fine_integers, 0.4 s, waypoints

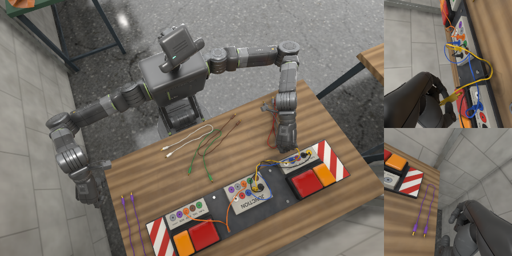R 422 -469 1042, 0 0 -100, 92 -38 0, 15, tips 17 26 107, 17 68 108, 6 43 74, -10 40 66, -22 39 59. L 571 330 998, 57 41 -71, -58 81 0, 1, tips 19 -36 105, 18 -58 107, 6 -45 62, -10 -44 56, -22 -42 51. Base. Camera 554 -107 1781, -30 9 -95, 40 91 -4
42165,-46855,104238,-26115,-17426,38,1463,1719,2591,10654,1709,6798,10778,634,4311,7425,-981,4013,6597,-2156,3889,5938,57069,32966,99807,-7272,22614,3049,77,1885,-3581,10525,1846,-5796,10683,642,-4519,6225,-1048,-4361,5574,-2216,-4230,5054,0,0,0

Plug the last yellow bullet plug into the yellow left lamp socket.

42143,-46881,104232,-26127,-17432,27,1539,1732,2526,10668,1696,6801,10781,632,4313,7419,-988,4112,6535,-2116,3878,5853,60967,41278,98215,-8869,19636,4988,0,2187,-5681,9220,2346,-3795,9179,641,-4520,6153,-1052,-4285,5561,-2169,-4227,5066,4,-4,1
